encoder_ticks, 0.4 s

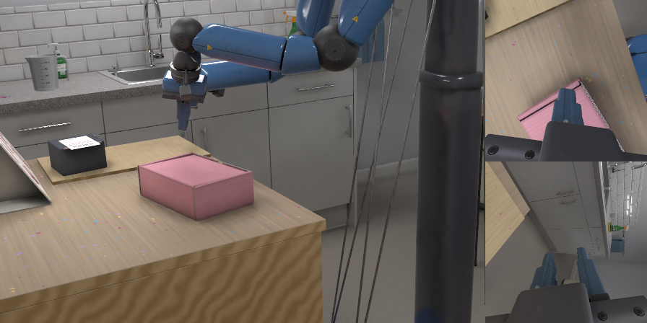R joints 7 10 77 -66 -94 5, 445 -465 138, -20 -89 -40, -8 -39 92, 30. L joints -28 26 77 17 -91 -83, 539 -99 152, 4 -34 -94, -92 36 -17, 0. Torso joints 829. Base. Camera 830 1359 484, -27 -92 -28, -95 30 -5
2130,2158,2926,1298,984,2104,30,1730,2344,2927,2236,1007,1102,0,829,0,0,2048

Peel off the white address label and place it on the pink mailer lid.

2130,2159,2923,1298,984,2104,30,1730,2345,2925,2237,1008,1102,0,829,10,-49,2173
